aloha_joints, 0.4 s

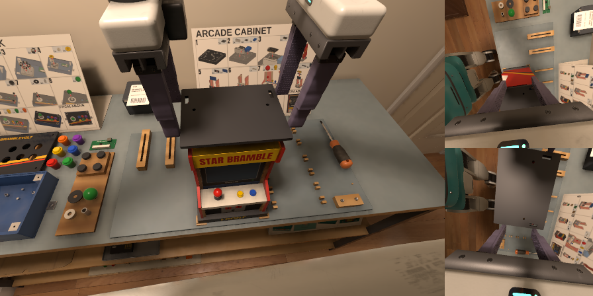R joints 125 42 -102 110 118 -91 -22, 390 -162 312, 1 2 -100, 100 -4 1, 70. L joints 130 18 -108 98 -53 81 159, 398 38 311, 1 -2 -100, 100 -4 1, 70. Torso joints 387. Base. Head -8 54. Camera 142 -10 547, 58 -8 -81, -14 -99 0
[2.264, 0.321, -1.890, 1.715, -0.927, 1.412, 2.773, 0.55, 2.189, 0.735, -1.789, 1.927, 2.067, -1.586, -0.379, 0.55, 0.387, 0.000, 0.000, 0.000, -0.139, 0.942]

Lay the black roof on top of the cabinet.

[2.250, 0.327, -1.885, 1.737, -0.925, 1.369, 2.789, 0.55, 2.172, 0.745, -1.783, 1.953, 2.068, -1.546, -0.367, 0.55, 0.387, 0.000, 0.000, 0.000, -0.140, 0.942]
